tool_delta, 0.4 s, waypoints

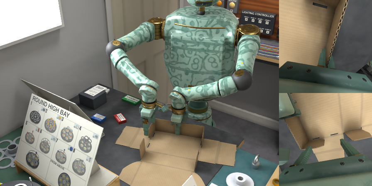R 14 914 1256, 0 100 2, -34 2 -94, 94. L 155 982 1297, 0 100 0, 33 0 94, 3. Base. Camera 1000, -2 50 87, 100 4 0

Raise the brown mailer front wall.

R499510491499500500500 L500500500500500500497 B500500500
